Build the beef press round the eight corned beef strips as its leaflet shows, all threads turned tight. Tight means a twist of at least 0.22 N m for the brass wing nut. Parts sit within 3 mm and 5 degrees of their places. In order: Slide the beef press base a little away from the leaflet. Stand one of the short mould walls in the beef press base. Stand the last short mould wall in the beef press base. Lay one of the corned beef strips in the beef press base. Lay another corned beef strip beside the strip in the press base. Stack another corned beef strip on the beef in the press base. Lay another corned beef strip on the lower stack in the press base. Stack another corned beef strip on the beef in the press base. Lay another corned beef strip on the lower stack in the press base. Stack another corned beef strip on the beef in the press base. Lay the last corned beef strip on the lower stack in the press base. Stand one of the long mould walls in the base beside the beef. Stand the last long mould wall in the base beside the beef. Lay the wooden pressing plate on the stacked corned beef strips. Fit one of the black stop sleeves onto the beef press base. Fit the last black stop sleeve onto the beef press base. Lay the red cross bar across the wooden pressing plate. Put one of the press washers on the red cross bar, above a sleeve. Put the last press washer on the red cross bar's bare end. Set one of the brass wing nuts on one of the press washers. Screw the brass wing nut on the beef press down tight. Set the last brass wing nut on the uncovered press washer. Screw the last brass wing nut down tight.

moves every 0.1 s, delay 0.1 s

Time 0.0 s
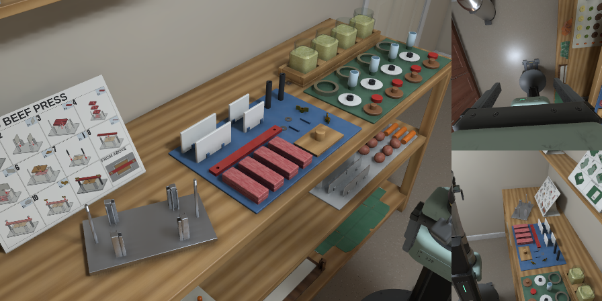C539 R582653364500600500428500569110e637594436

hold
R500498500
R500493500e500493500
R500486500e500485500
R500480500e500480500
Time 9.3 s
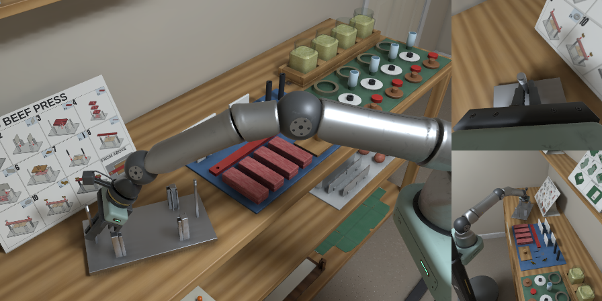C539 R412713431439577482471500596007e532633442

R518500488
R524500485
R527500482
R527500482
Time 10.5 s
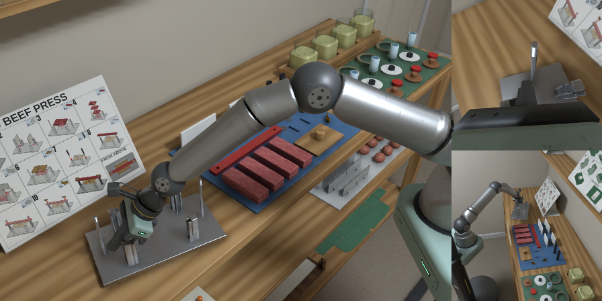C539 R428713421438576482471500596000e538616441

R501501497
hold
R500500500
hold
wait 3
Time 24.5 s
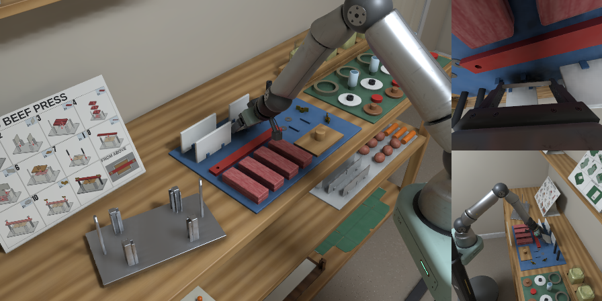C539 R509716547465577553417500445092e569595484

R508476494499502501500
R509473493498504503500
R507480495496508505500
R504490498493512508500
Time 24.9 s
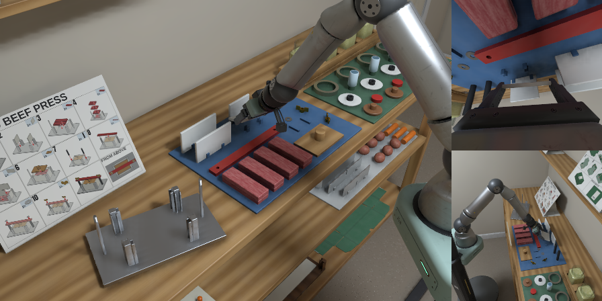C539 R512705545465577553414496448092e573588479

R501496499492514509500
R502496499492514509500
R501495498493514509500
R502495499493514509500
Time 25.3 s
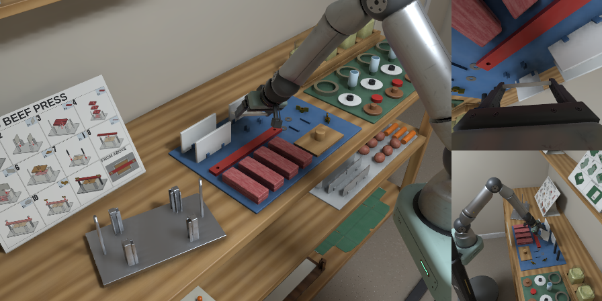C539 R513703544465579551407479469092e575586478

R502495499492514509500
R502495499492514509500
R501495499492514509500
R502495500492514509500
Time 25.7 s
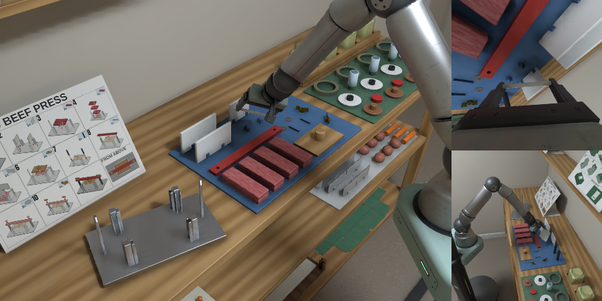C539 R514701544465580549407464493092e577584477

R502495500492514508500
R502495500493514508500
R501495500493515508500
R503496501492515508500
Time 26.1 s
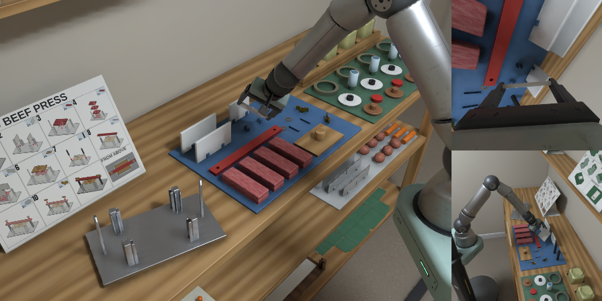C539 R515699544465581547414453518092e577583474

R502495500492514508500
R503495502492514508500
R502496502492515508500
R501496502492515508500
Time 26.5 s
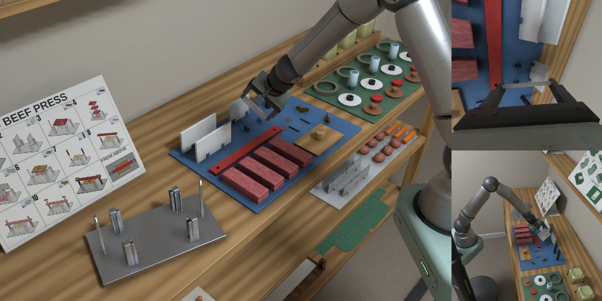C539 R516697544465582545427446542092e582581478

R502496502492514508500
R503496503492514508500
R502497503492515508500
R501498503493515508500
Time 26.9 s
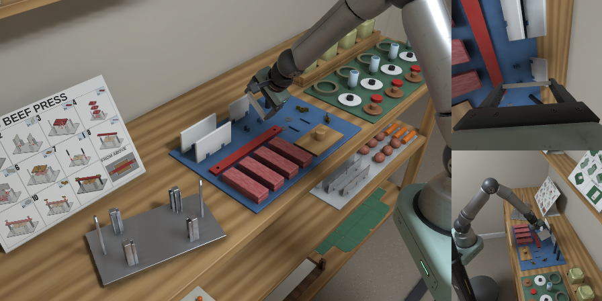C539 R517695545465584542446445564092e587581482

R502498504493515507500
R502497504492515507500
R502498505492515507500
R501498504492515507500
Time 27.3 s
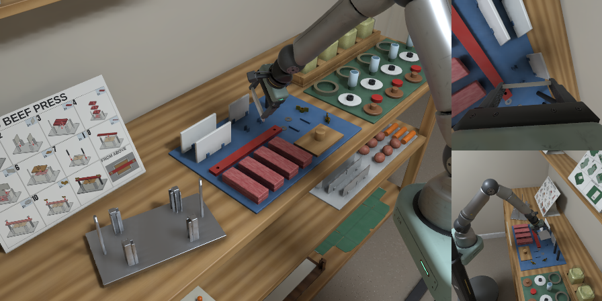C539 R518694547466585540469449580092e589581484

R501499504493515507500
R502499504493515507500
R501499504492515507500
R501500505492515507500
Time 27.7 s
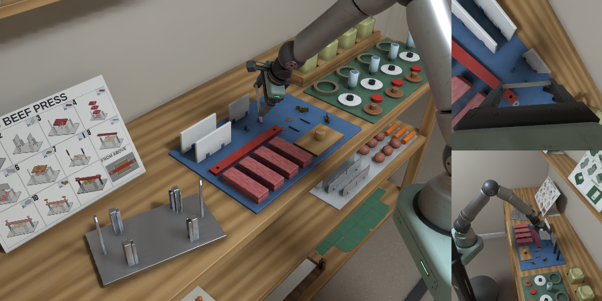C539 R518693549466586538494457590092e591582486

R500501505492516507500
R499501505493516506500
R498501504493515506500
R498503503492515506500
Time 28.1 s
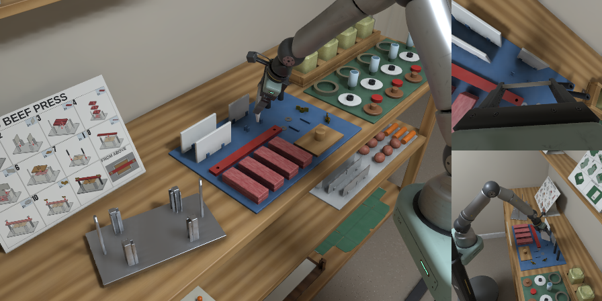C539 R518694551466587536520469593092e591583488

R499503504492515506500
R498503503493516506500
R497504502493516506500
R497504502493515506500
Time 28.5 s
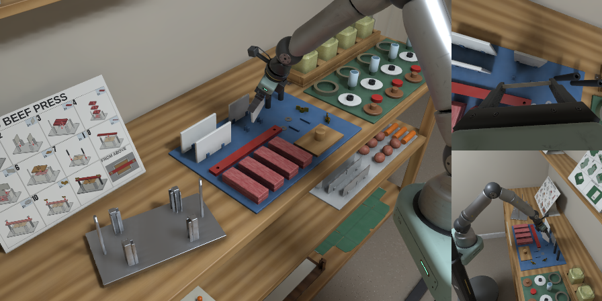C539 R517695552467588534544483588092e590585489

R498504503493516506500
R498503502493515506500
R497503501494512505500
R499502502495509503500
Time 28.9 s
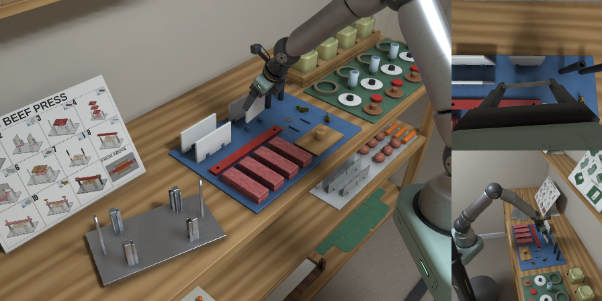C539 R516697553467589532564497576092e589586490

R499501501498505501500
hold
R500500500500500500500
hold
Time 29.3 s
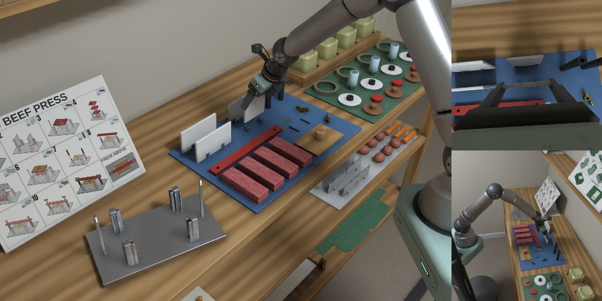C539 R515698554467589531569500572092e588587491

hold
hold
R500507500
R499515500
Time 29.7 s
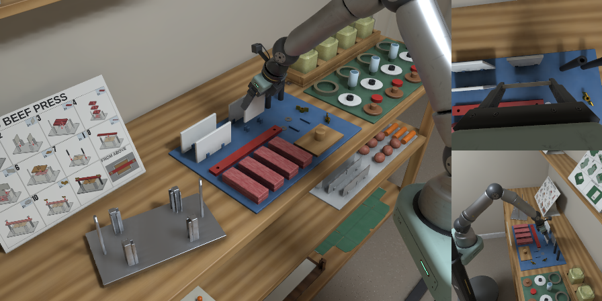C539 R516698554467589531569500572092e588587491

R499517500
R500514500
R500507500
hold
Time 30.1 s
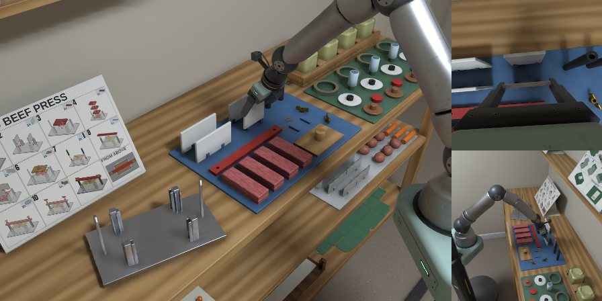C539 R515704554467589531569500572092e585590493

R500500499
hold
R500501500
R500504500
R500507500
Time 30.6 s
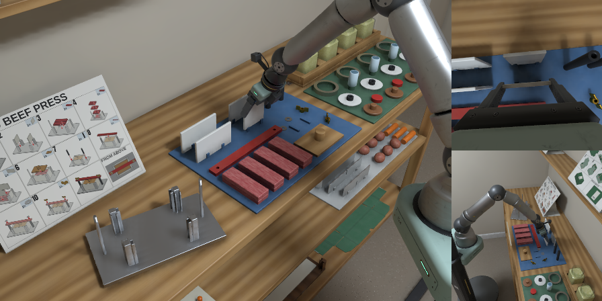C539 R515705554467589531569500572092e585590493

R500507500
R501505500
hold
hold
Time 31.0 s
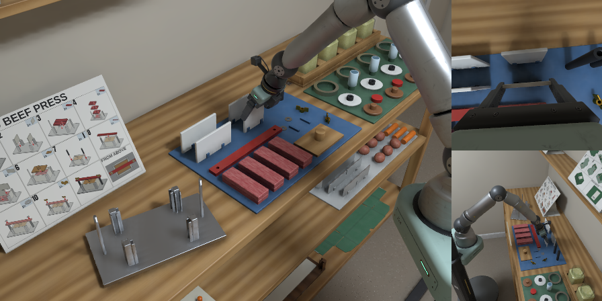C539 R515708554467589531569500572092e584592493

R500500500
hold
R500500500499500500514
hold
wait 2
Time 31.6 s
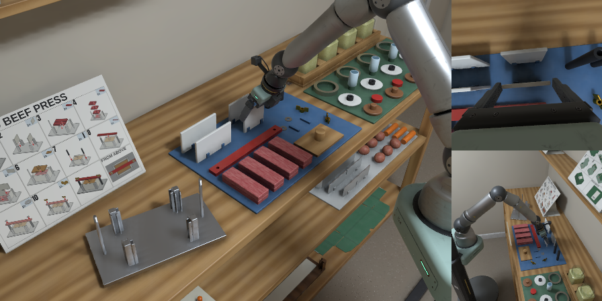C539 R515708554467589531569501572106e584592494

hold
hold
R500492500
R500484500500501500500
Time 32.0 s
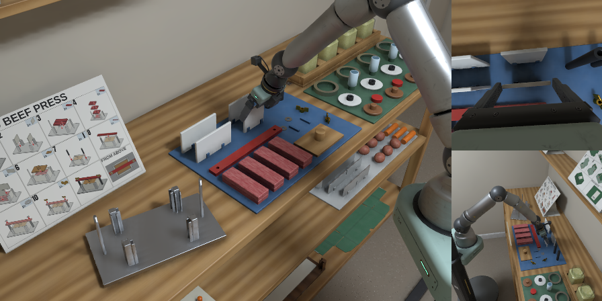C539 R515708554467589530569501572106e584592494

R501481500500506500500
R501484500500511499500
R500489501500515499500
R501494502500517500460
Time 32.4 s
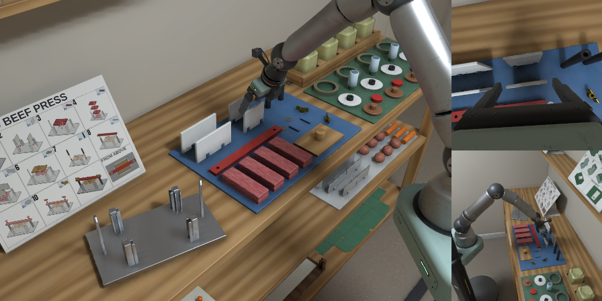C539 R516701554470589533575501566106e583588489

R502496502501518500460
R502495501501518500460
R501495500500518500468e483501483
R502496501500519499500e484503486
